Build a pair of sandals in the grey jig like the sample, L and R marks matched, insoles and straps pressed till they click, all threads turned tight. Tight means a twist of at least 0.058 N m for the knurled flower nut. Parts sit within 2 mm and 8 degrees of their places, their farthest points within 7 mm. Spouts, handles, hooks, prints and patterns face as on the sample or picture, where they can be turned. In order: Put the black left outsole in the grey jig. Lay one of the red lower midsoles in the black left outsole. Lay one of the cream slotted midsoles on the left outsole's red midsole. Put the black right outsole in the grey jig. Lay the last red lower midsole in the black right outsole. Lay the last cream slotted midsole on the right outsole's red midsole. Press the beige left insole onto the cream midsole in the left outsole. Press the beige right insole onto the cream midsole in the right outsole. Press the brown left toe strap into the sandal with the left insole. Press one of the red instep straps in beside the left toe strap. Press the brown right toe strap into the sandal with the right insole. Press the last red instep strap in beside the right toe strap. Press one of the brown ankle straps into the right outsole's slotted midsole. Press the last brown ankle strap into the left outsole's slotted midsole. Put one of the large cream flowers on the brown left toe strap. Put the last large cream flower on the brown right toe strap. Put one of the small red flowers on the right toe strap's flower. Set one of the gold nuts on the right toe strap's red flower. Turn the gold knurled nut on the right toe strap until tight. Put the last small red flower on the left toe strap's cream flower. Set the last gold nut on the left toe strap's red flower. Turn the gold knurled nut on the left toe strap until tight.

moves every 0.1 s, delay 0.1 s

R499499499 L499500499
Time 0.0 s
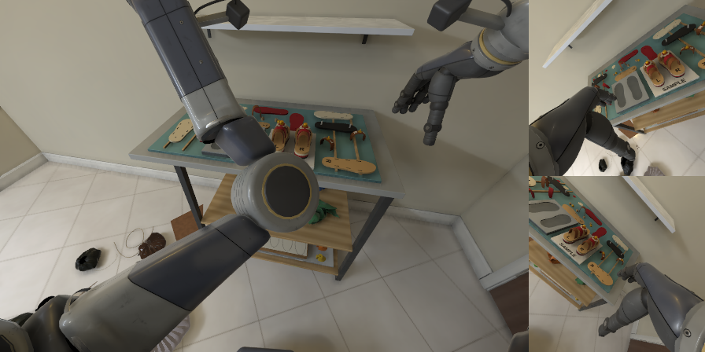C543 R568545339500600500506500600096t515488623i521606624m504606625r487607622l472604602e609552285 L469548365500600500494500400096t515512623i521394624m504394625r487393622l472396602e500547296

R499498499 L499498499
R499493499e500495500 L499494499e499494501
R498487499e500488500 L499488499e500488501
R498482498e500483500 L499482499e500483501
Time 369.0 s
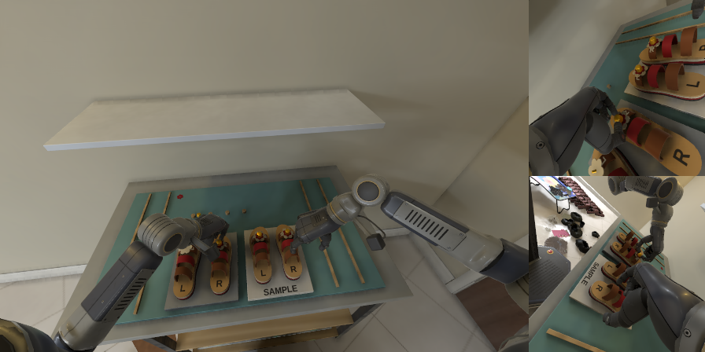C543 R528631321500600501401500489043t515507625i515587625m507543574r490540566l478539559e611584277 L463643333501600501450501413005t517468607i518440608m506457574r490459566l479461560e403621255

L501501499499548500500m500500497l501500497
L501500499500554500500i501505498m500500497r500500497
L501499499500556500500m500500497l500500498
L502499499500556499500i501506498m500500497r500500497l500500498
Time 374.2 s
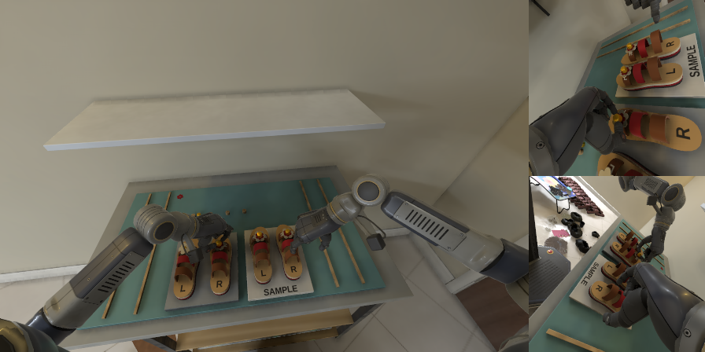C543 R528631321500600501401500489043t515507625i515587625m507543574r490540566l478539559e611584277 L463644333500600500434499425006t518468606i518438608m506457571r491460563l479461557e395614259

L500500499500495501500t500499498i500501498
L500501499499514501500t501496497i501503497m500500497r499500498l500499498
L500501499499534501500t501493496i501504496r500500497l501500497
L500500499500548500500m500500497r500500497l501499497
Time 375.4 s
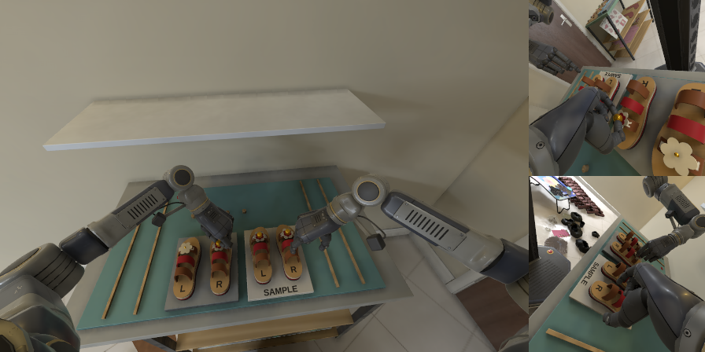C543 R528631321500600500401500489043t515507625i515587625m507543574r490540566l478539559e611584276 L464644332500600500418500558003t518466606i518440608m506456566r490460559l479460553e397595292

L500499498500504500500t500502500i500498500
L499499499500486500500i500498500
L498500500500467501500e483511474
L498500500501452501500
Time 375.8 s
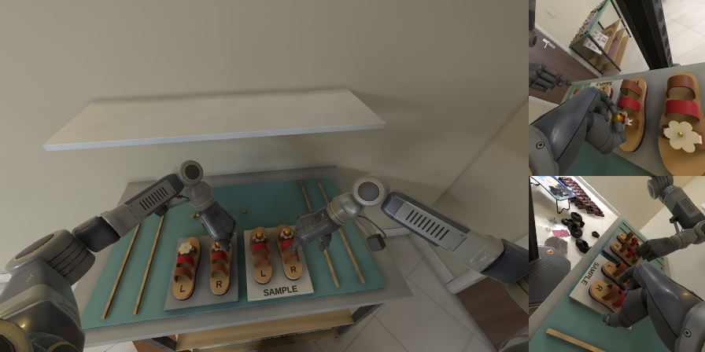C543 R528631321500600501401500489043t515507625i515587625m507543574r490540566l478539559e611584276 L464643332500600499425500567006t518468606i518438608m506456567r490460560l479460554e399594294

L499500499501445500500m500500501r500500501e478519452
L499499499501444499500
L498499499500445500500m500500503r500500502l500500502
L499500499500445500500m500500503r500500502l501501502
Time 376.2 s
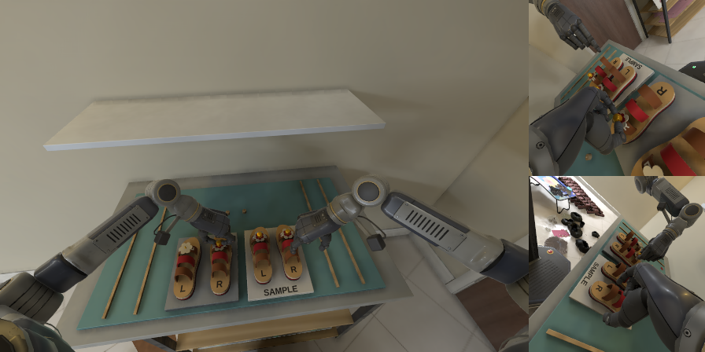C543 R528631321500600501401500489043t515507625i515587625m507543574r490540566l478539559e611584276 L463644333499600500400499496007t518468606i518437608m506456568r490460561l479460554e390602275

L499500499500445500500m500500503r500500502l501501502
L499499499500448500500t499497501i500504500m500500504r500500504l500501504
L499498499501459500500t500495501i501505500
L499499499501474500500t500497500i501505500
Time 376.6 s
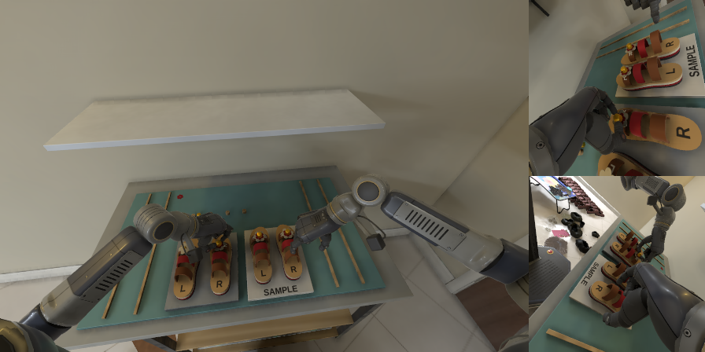C543 R528631321500600500401500489043t515507625i515587625m507543574r490540566l478539559e611584277 L463644333500600500433499425006t518468606i518438608m506457572r491460564l479461557e393611260

L500500500500493500500t501499498i500501498
L500501500500512501500t501496497i500503497m500500498r500500498l501499498
L500501499499531501500t501494496i501505496m500500497r500500497
L500500499499545500500m500500497l501500497
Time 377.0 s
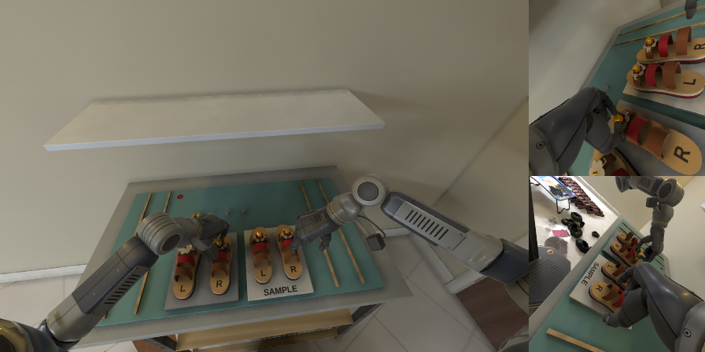C543 R528631321500600501401500489043t515507625i515587625m507543574r490540566l478539559e611584277 L463644333500600500445500417004t518467606i518440608m506457573r491460566l479461559e395614258

L500500500500552500500t500494498i501506498m500500497r500500497l500500497
L501499500500555500500m500500497r500500497
L502499499500557499500m500500497r500500497l500500498
L502499499500557499500m500500497r499500497l500499498
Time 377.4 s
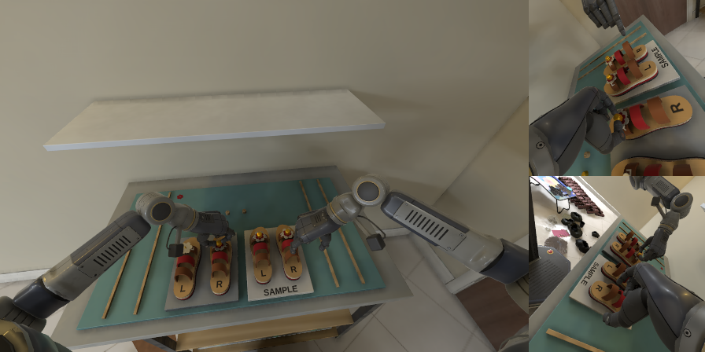C543 R528631321500600501401500489043t515507625i515587625m507543574r490540566l478539559e611584277 L463644333499600500403499475003t518466606i518440608m507456569r491460562l479460555e388601271

L501499498500556500500
L501499498500555500500t501496498i501505497m500500498r500500498l500500498e525479549
L501499498499544500500t500498499i500502499m500500499r501500500l500501500
L501499498500529500500t500501500i500499500m500500501r500500501l500501501
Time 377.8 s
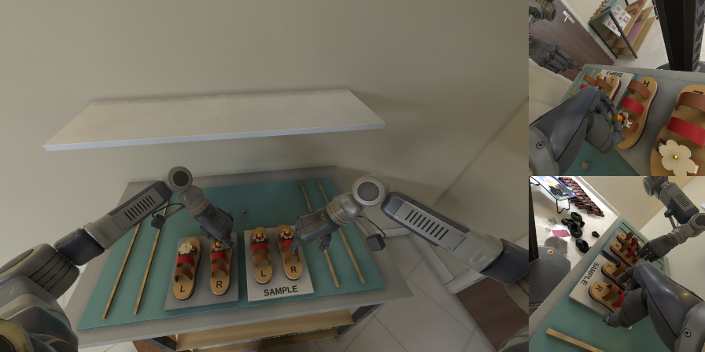C543 R528631321500600500401500489043t515507625i515587625m507543574r490540566l478539559e611584276 L464644332500600500417500555003t517466606i518440608m507456566r490460559l479460553e396594291

L500500498500514500500t500502500i500498500m500500502
L500500498500505500500t500502500i500498500r500500501
hold
hold
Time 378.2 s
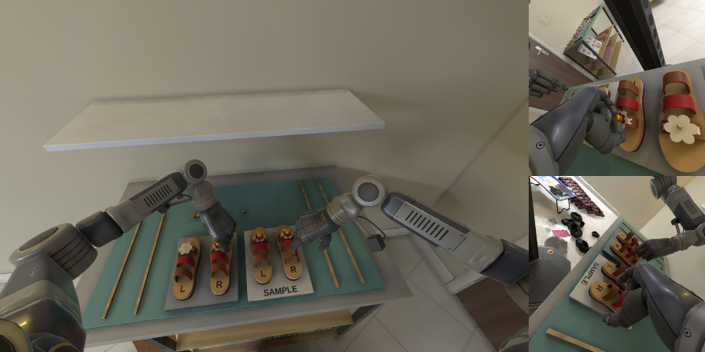C543 R528631321500600501401500489043t515507625i515587625m507543574r490540566l478539559e611584276 L464644332500600500435500576006t518468606i518438608m507456567r490460560l478461554e401591297

L500499500500491500500
L499499500500481500500e489504488
L498500500501465500500m500500501r500500501l501500501
L498500500501452500500m500500503r500500503l501500502e476516460
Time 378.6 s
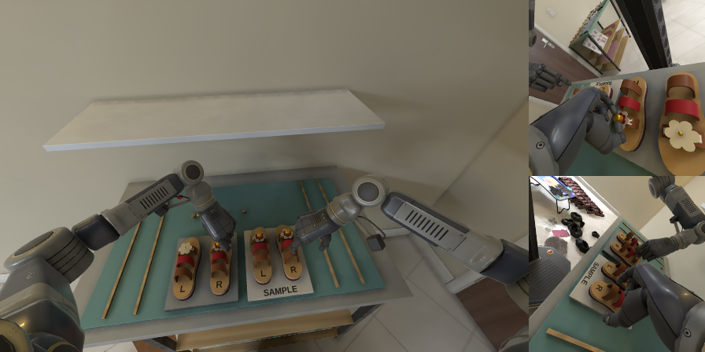C543 R528631321500600500401500489043t515507625i515587625m507543574r490540566l478539559e611584276 L464644332500600499425500567007t518469606i518437608m507456568r491460560l478461554e398592295

L498499500500446500500m500500505r499499503
L499499499500445500500r499499503l500500502
L499499499501445500500m500500503r500500502l500500502e488516456
L499500499500446500500r500500502
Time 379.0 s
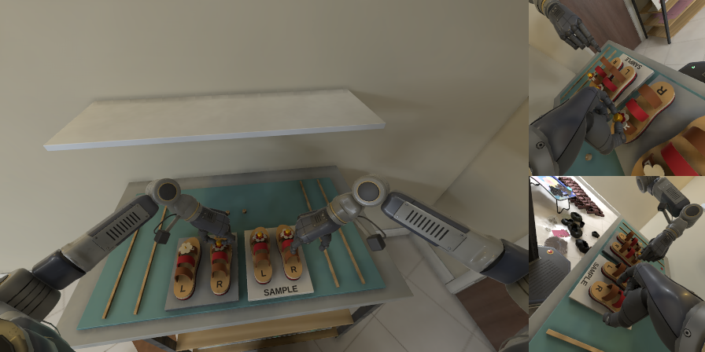C543 R528631321500600501401500489043t515507625i515587625m507543574r490540566l478539559e611584277 L463644333499600500400499496007t518469606i518437608m507457572r490460563l479461556e390600276

L499500498500448500500r500500502l500500502
L500499498500450500500t500498500i500502500m500500501l500500502
L500498500501458499500t500495500i501506500
L499499500501471500500
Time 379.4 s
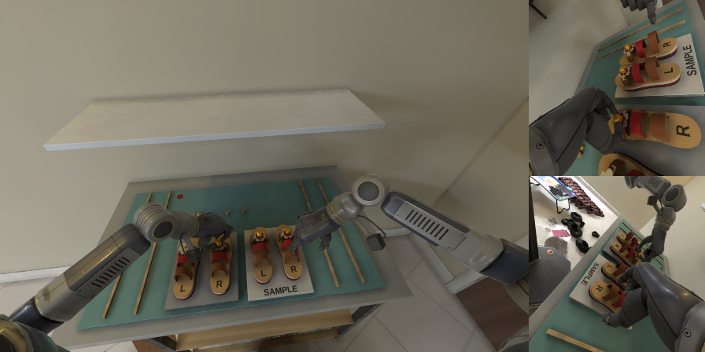C543 R528631321500600500401500489043t515507625i515587625m507543574r490540566l478539559e611584277 L463644332499600499431499427006t518468606i518437608m507457574r490460565l479461559e390608262

L499500500500489501500t500499499i500501499
L500500500500508501500t501497498i500502497m500500498r500500498l500500498
L500501499500527501500t501495496i500505496m500500497r500500497l501500497
L500501499499541500500i501505497m500500497r500500497
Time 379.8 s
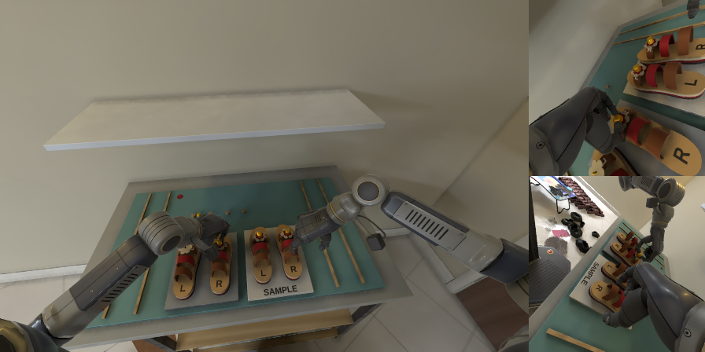C543 R528631321500600501401500489043t515507625i515587625m507543574r490540566l478539559e611584277 L463643333500600500446500416004t517467607i518440608m507457574r490460565l478461559e392611260

L500500500499549500500t501494498i501506498m500500497r500500497l501499497
L501499500500552500500m500500497r500500497
L501499499500554499500m500500497r500500497l500500498
L501499499500555499500t500495498i501506497m500500497r500500497l500500498
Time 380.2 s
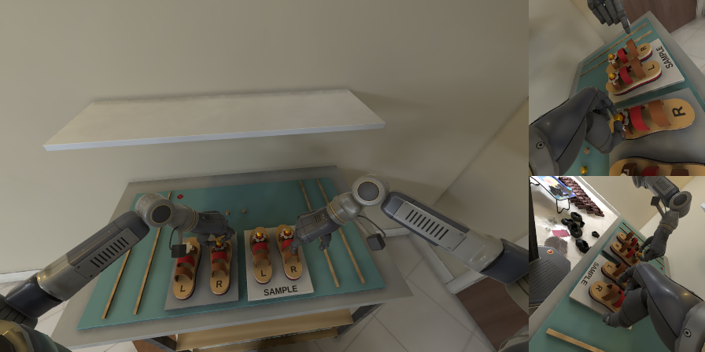C543 R528631321500600501401500489043t515507625i515587625m507543574r490540566l478539559e611584277 L463644333499600500405499468003t518466606i518440608m507457569r490460561l479460555e386599271

L502499499500556499500
L502500498500556500500m500500497r500499497l500499498
L501499498500549500500t500497499i501503499m500500499r500500499l500500499e526483542
L501499498500535500500t500499500i500501500m500500501r500500501l500500501
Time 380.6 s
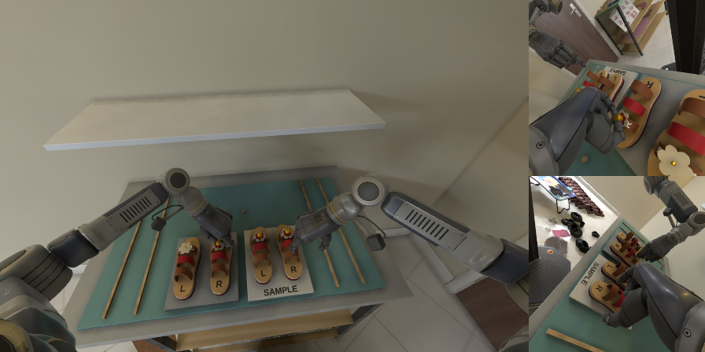C543 R528631321500600501401500489043t515507625i515587625m507543574r490540566l478539559e611584276 L464644333500600500413500549003t518466606i518440608m507457566r490460558l479460553e395593290

L500499498500516500500t500501500i500499500
L499500498500497500500t500503500i499498500
L499500499500478500500t500502500e487506484
L499500500500459500500t500501500i500499500
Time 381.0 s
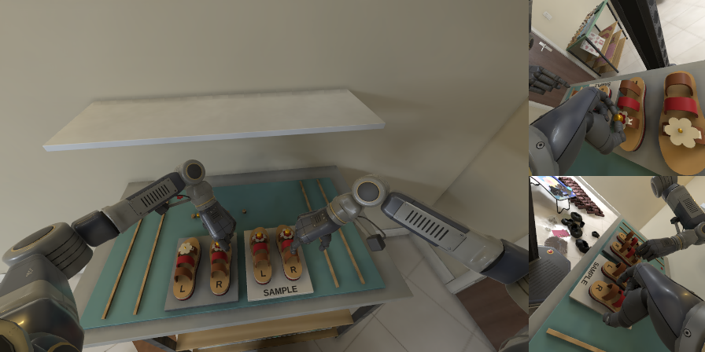C543 R528631321500600501401500489043t515507625i515587625m507543574r490540566l478539559e611584276 L464644332500600500429500571005t518468606i518438608m507457567r490460559l478460554e399590296

L498500500501448500500e475516457
L498499500501445500500i500499500m500500501r500500501l500501501
L498499499500446500500m500500504r500500503l500500502
L499499499500447500500m500500505r500500504l500500503e487511460
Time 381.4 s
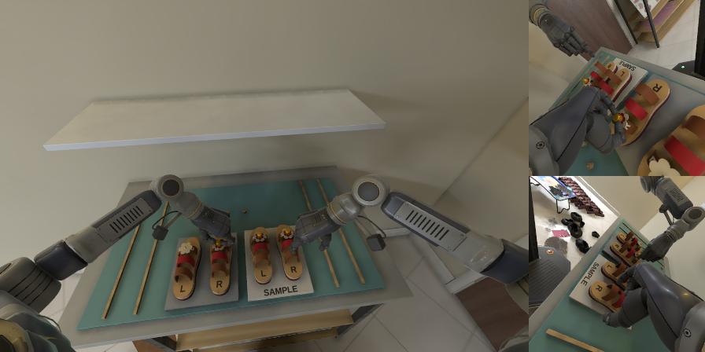C543 R528631321500600501401500489043t515507625i515587625m507543574r490540566l478539559e611584276 L463644333499600500400499509007t518469607i518437608m507457567r490460559l478460554e389596280

L499499499500449500500m500500505
L500500498500451500500r500500502
L500500498501452500500t499497500i500504500m499500502r500500503l501501503
L499498500501462500500t500495500i501506500
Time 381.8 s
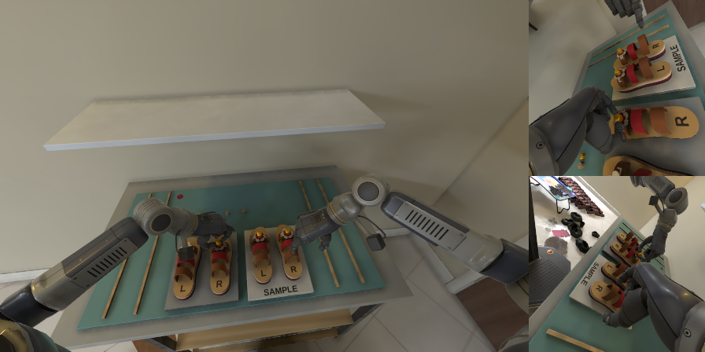C543 R528631321500600500401500489043t515507625i515587625m507543574r490540566l478539559e611584277 L463644333499600499422499437007t518469607i518437608m507457573r490460563l478460557e386602265

L499498500501475500500t500498500i501506499
L499500500500493500500t500499498i500502498
L500501499500511500500t501497497i501503497m500500498r500500498l500500498
L500501499499529501500t501494496i501504496m501500497r500500497
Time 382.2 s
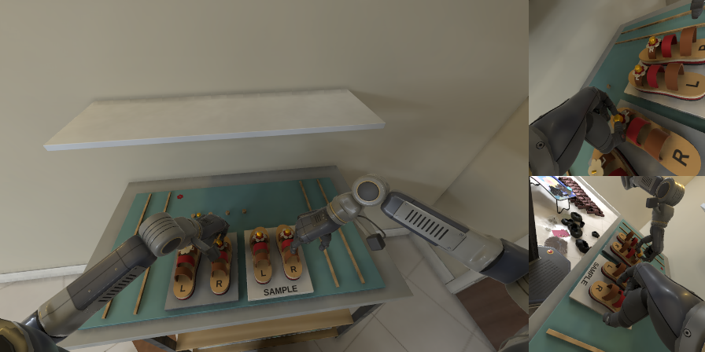C543 R528631321500600501401500489043t515507625i515587625m507543574r490540566l478539559e611584277 L463643333500600500450501413004t517468607i518440609m506457574r490460566l479461560e391609261

L500500499499542501500m501500497l501500497e483469521
L501499500500548500500t501494498i501506498m500500497r500500497
L502499500500550499500m500500497r500500497l501499497
L502498499500552499500m500500497
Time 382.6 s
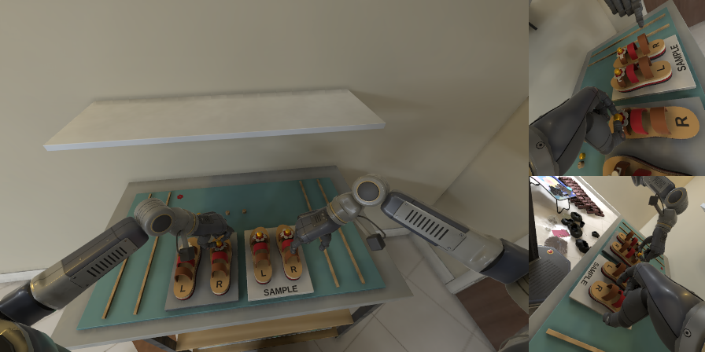C543 R528631321500600501401500489043t515507625i515587625m507543574r490540566l478539559e611584277 L463644333499600500412499452003t518466605i518440607m507457570r491460563l479461557e385598268

L502499499500554499500t500495498m500500497r499500497l500500498
L502499498500555499500m500500497l500500498
L501499498500556500500m500500497r500499497l500500498e526484548
L501499498500549500500t500497499i500503498m500500499r500500499l500500499
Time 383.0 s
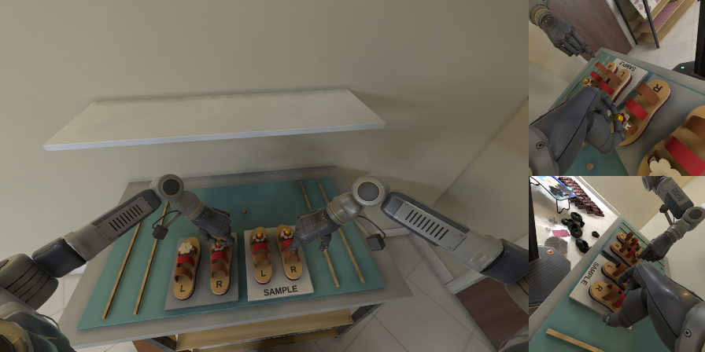C543 R528631321500600501401500489043t515507625i515587625m507543574r490540566l478539559e611584276 L464644333500600500404500529003t518466606i519440608m506457566r490460559l479460554e391593285

L501499498500535500500t501500500i500501500m500500502r500500501l500500501
L500499498500516500500t500501500i500499500
L499499499501497500500t500503500i500498500e498498499
L499500499501478500500t500502500e487504485
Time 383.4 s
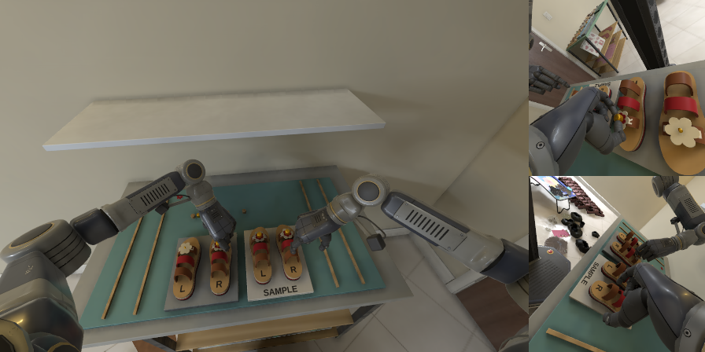C543 R528631321500600500401500489043t515507625i515587625m507543574r490540566l478539559e611584276 L464643332500600499432500573004t518467606i518439608m506457567r490460559l479460554e399588297

L498500499500460500500
L498500499500448500500i500499500m500500502r500500502l501500502e474515457
L498499500501445500500m500500504r500499503l500500502
L499499500501446500500r500500503e481511456
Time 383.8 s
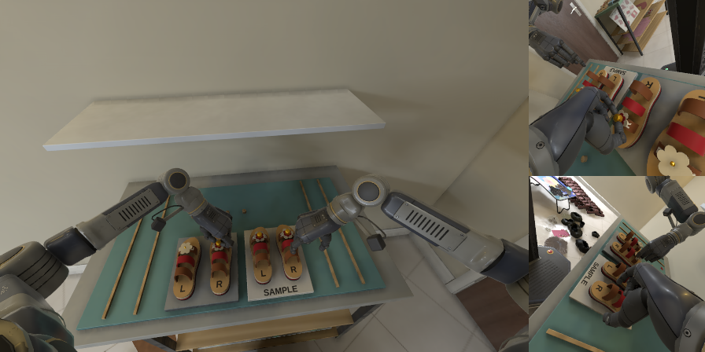C543 R528631321500600500401500489043t515507625i515587625m507543574r490540566l478539559e611584276 L463644333499600500404499529007t518469606i518438608m506457568r490460560l479460554e390592285

L499500499500448500500m500500503l500500502
L499500498500451499500r500500502
L500499498500453499500m500500502r500500502l500500502
L500499499500454500500t500498500i500502499m500500502r500500503l501501503
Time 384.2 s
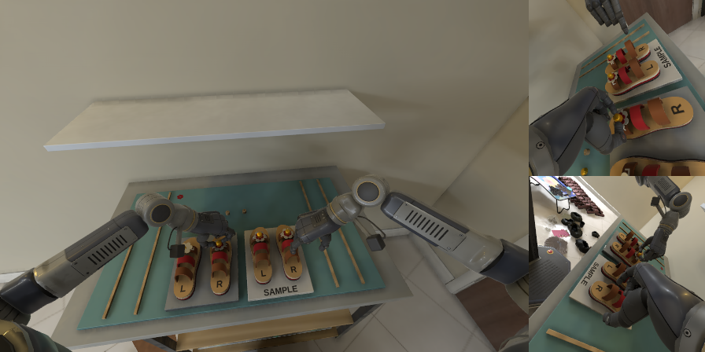C543 R528631321500600501401500489043t515507625i515587625m507543574r490540566l478539559e611584277 L463644333499600500411499454007t518469606i518437608m506457572r490460563l478460557e384597268

L499499499500461500500t499495500i500505500
L499499500501471500500t499498500i500505500
L499499500501484501500t500501500i500500499
L499500500500494501500t501498498i500501498r500500499l500500499
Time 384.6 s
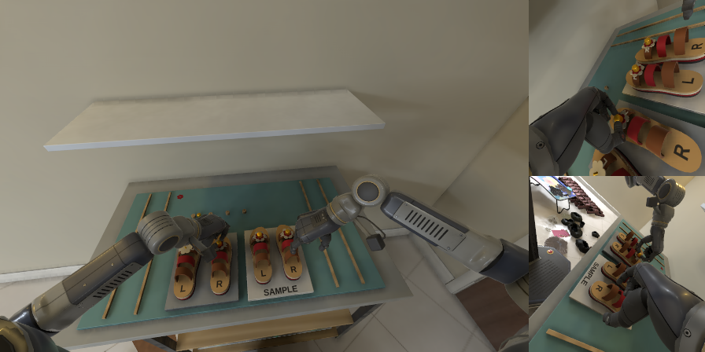C543 R528631321500600501401500489043t515507625i515587625m507543574r490540566l478539559e611584277 L463644333501600500450501413004t517467607i518440609m507457574r490460566l479461560e389607262

Lt502495497i501503497m500500497r500500497l500500498
L500500499t501494497i501505498l501500497
Lm500500497r500500497
L500500499500506500500t500494498i500505498m500500497r500500497l501500497
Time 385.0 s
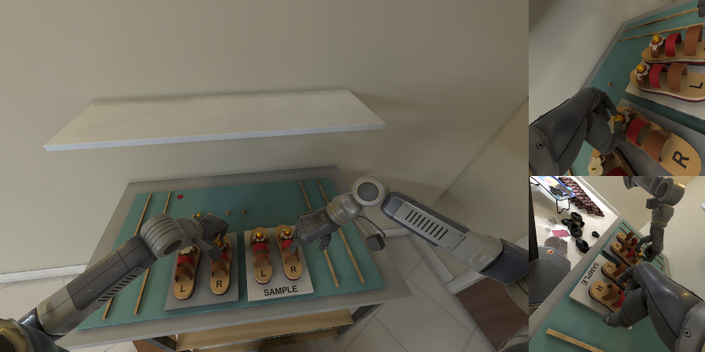C543 R528631321500600501401500489043t515507625i515587625m507543574r490540566l478539559e611584277 L463644333500600500455500411003t518467606i519441607m507457571r490460564l479461558e390608262

L500500499500514500500m500500497r500500497
L501501499499527500500i501505498m500500497r500500497l500500498
L501501499499539500500m500500497r500500497l500500498
L501500499500544500500m500500497l500499498
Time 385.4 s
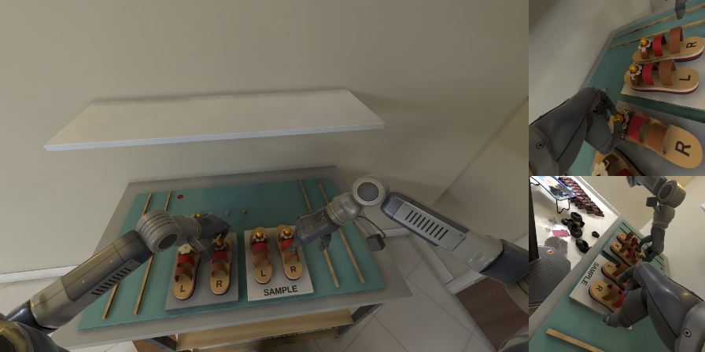C543 R528631321500600501401500489043t515507625i515587625m507543574r490540566l478539559e611584277 L463644333500600500437500423003t517466606i518441607m507457568r491460560l479461555e386603264

L501500499500546500500
L501500499500547500500m500499498r499499498l500499499
L501500498500550499500
L501500498500554499500
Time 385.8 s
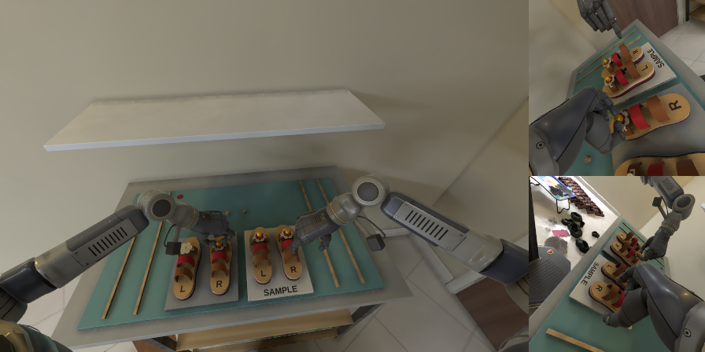C543 R528631321500600501401500489043t515507625i515587625m507543574r490540566l478539559e611584277 L463644333499600500402499479003t517466606i518441607m507457565r490460558l479460553e384592275

L501500498500556500500m500499499r500499499l500499499e526489548
L502500498500555500500t501496498i501505498
L501500498500542500500t500498499i500502499e526488536
L500500498500526500500t500501500i500499500m500501501r500501501l500501501
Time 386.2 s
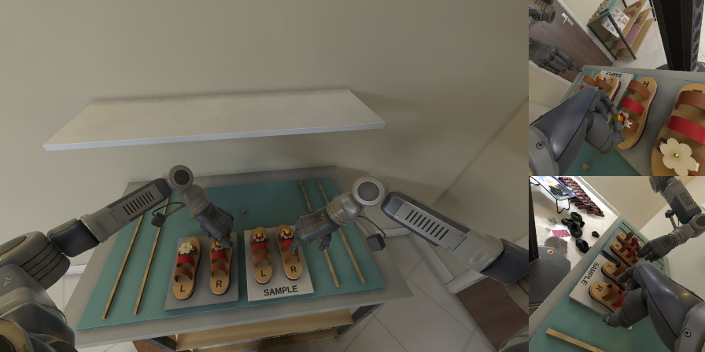C543 R528631321500600500401500489043t515507625i515587625m507543574r490540566l478539559e611584276 L464643333500600500418500557003t517466606i518441607m507455563r490459557l478459552e395588293

L499500498500506500500t500502500i500498500
L499500498500488500500t500502500i500498500
L499500499501468500500e481508476
L498500500501453500500
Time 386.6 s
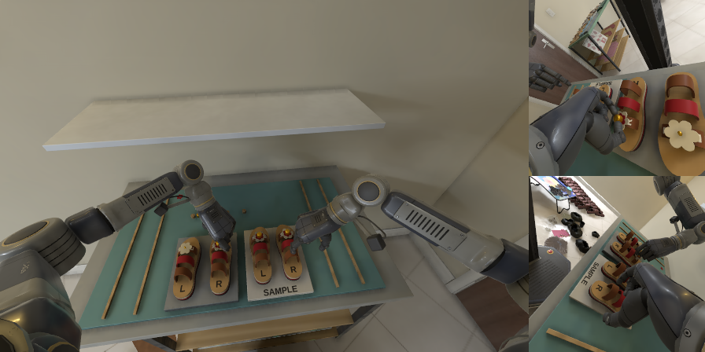C543 R528631321500600501401500489043t515507625i515587625m507543574r490540566l478539559e611584276 L464643332500600499426500567006t517468606i518439607m507456564r490460558l478460552e397587296

L498500500500446500500e473512456
L498499500500445500500
L499499499500447500500
L499499499500450500500e492517462
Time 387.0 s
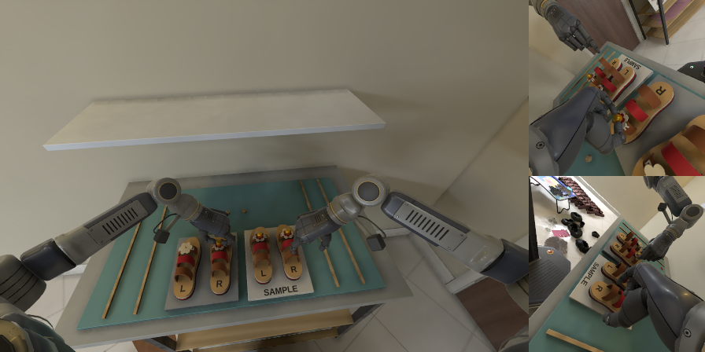C543 R528631321500600501401500489043t515507625i515587625m507543574r490540566l478539559e611584277 L463644333499600500400499499007t517469606i518438607m507456564r490460558l478460552e386591279

L499499499501452500500e501523468
L499500499501453500500
L499499499501456500500t500495500m500500510r500500508l501501507
L499498499500466500500
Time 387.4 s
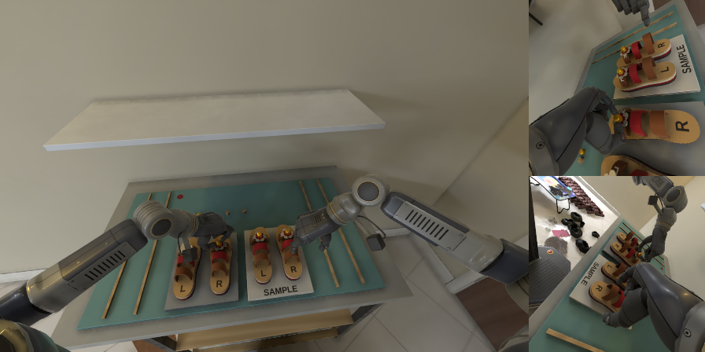C543 R528631321500600501401500489043t515507625i515587625m507543574r490540566l478539559e611584277 L463644333499600500426500433007t517469606i518438607m507456564r490460558l478460552e385600265

L499499500500480500500
L500500500500499500500t501501499i500502499
L500501500500517501500t501499498i501504499m500500498r500500498l500499499
L500501500500533501500t501496497i501506498m500500497r500500497l501500497
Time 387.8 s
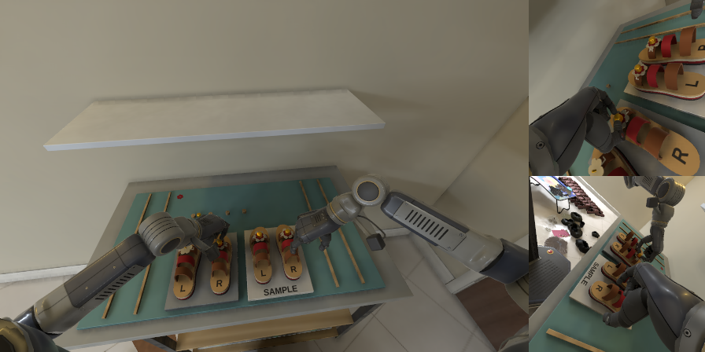C543 R528631321500600501401500489043t515507625i515587625m507543574r490540566l478539559e611584277 L463643333500600500449500414004t517466606i518438607m507456574r490460565l479461559e389607262

L501500499500542500500m500500497r500500497l501500497
L501500499500546500500t500495498m500500497r500500497l501500497
L501500500500548500500t500495499m500500497r500500497
L501499499500550499500i501505498m500500497r500500497l500500498
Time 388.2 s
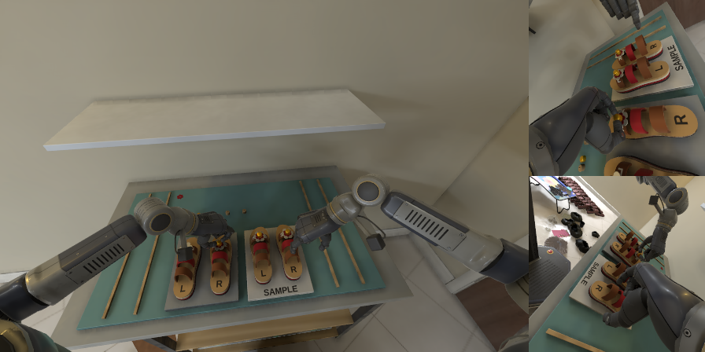C543 R528631321500600501401500489043t515507625i515587625m507543574r490540566l478539559e611584277 L463644333499600500411499455003t518465605i518439607m507456570r490460562l479461556e383594270

L502499499500553499500m500500497r500500497l500500498
L502500498500556500500m500500497l500500498
L502500498500557500500e530487549
L502500498500548500500t500498499i500503499
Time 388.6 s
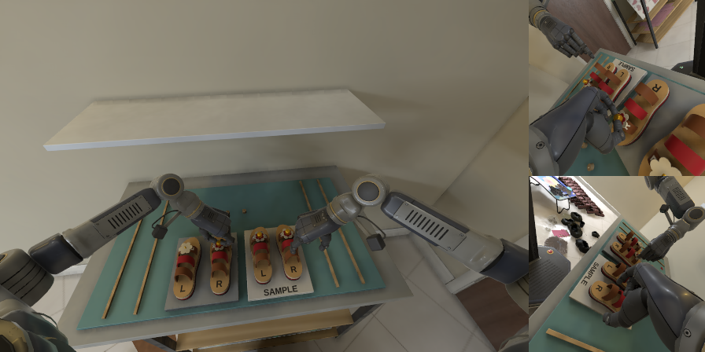C543 R528631321500600501401500489043t515507625i515587625m507543574r490540566l478539559e611584277 L464644333499600500405499531003t517465606i519439607m507456566r490460558l479461553e390590286

L501500498500533500500t501500500i500501500m500500502r500500501l500500501
Lt500501500i500498500m500500502
L499500498500495500500t500501500
L499500499500476500500e485505483
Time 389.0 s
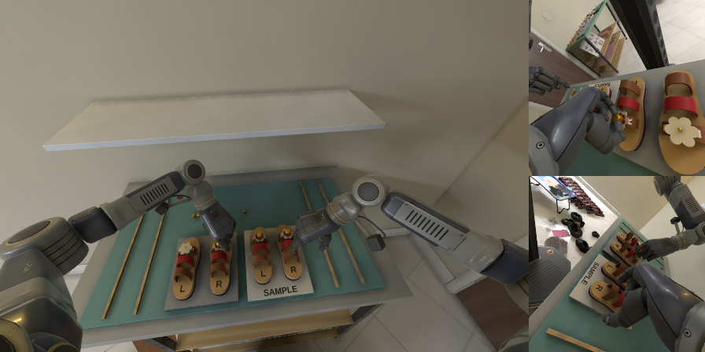C543 R528631321500600501401500489043t515507625i515587625m507543574r490540566l478539559e611584276 L464644332500600500432500573004t518466606i518439607m507456567r491460559l479461554e398587298

L499500499500458500500
L498500499500448500500e472512457
L498499499501444500500
L499499499501445500500
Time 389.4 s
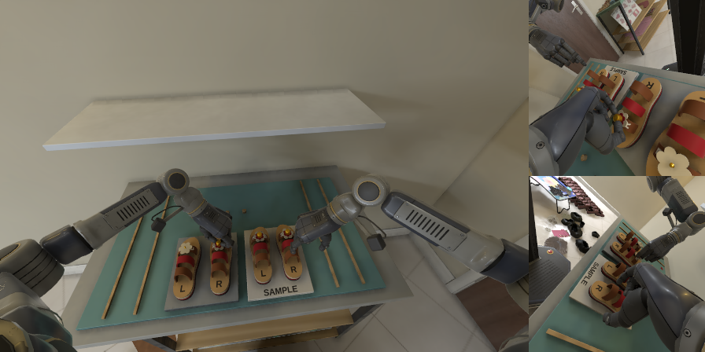C543 R528631321500600500401500489043t515507625i515587625m507543574r490540566l478539559e611584276 L463644332499600499404500527005t518467606i518437607m507456567r491460559l479461554e390590285

L499499499500449500500e489513462
L499499499500452500500e498520467
L499500499500453500500i500501500
L499500499501453500500i500502501m499500507r500500506l500500506
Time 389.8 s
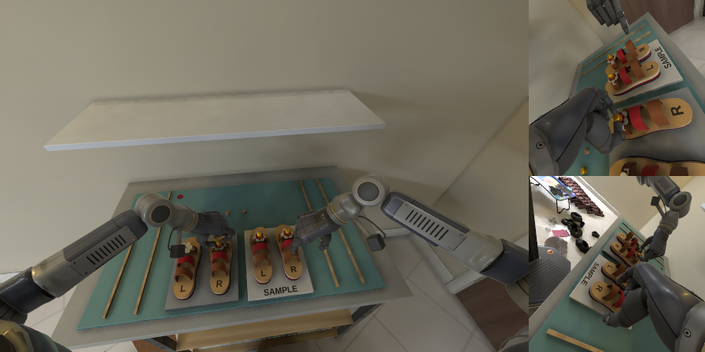C543 R528631321500600501401500489043t515507625i515587625m507543574r490540566l478539559e611584277 L463644333499600500412499453005t518467606i518437607m507456567r491460559l479461554e384597269

L499499499501462500500i500504501r500500507
L499498500501474500500i500502500
L499499500500492500500t500498499i500501498m500500501r499499501l500500501
L500500500500509500500t500495498i500503497m500500498r499499498l500500498
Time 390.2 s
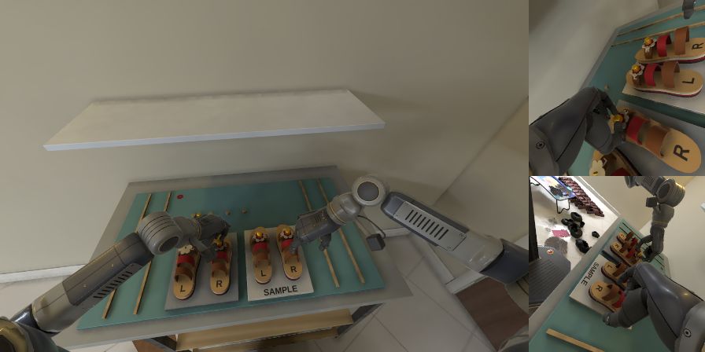C543 R528631321500600501401500489043t515507625i515587625m507543574r490540566l478539559e611584277 L463644333500600500450500413005t518468606i518439609m506456574r491460566l478461559e389607262

L500501500500526501500t501493497i501505497m500500497r500500497l501500497
L501501499500540501500t501494498m500500497r500500497
L501500500499546500500m500500497r500500497l501499497e490472525
L501500500499547500500m500500497r500500497
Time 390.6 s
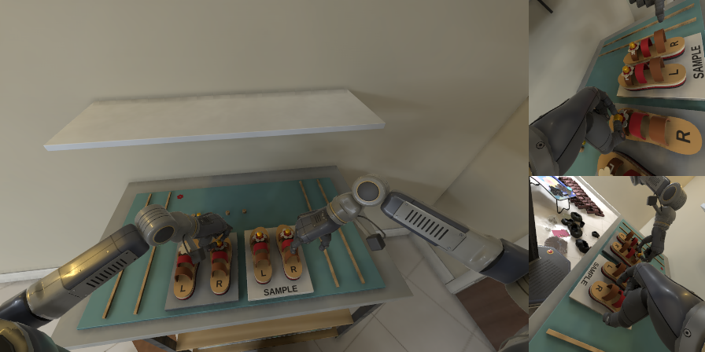C543 R528631321500600501401500489043t515507625i515587625m507543574r490540566l478539559e611584277 L463644333499600500424499435003t518466605i518439607m506456571r490460563l479461557e384598266

L502500499500549499500m500500497r500500497l500500498
L502500498500552499500m500500497r500499497l500500498
L502500498500555500500e521489545
L502500498500556500500m501500497r500499498l500499498
